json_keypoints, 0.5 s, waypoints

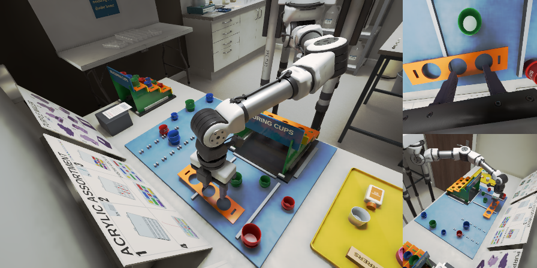R 897 33 69, 0 -1 -100, 5 100 -1, 50. Base. Camera 1145 234 554, -56 -51 -66, -61 79 -9
{"arm": {"points": [896.7, 34.4, 189.3, 895.0, -1.6, 69.6, 898.3, 68.1, 69.0]}, "base": [0.0, 0.0, 0.000]}

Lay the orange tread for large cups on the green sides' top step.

{"arm": {"points": [898.6, 45.5, 146.0, 891.5, 1.1, 29.4, 900.4, 70.1, 23.5]}, "base": [-0.1, 0.0, 0.000]}
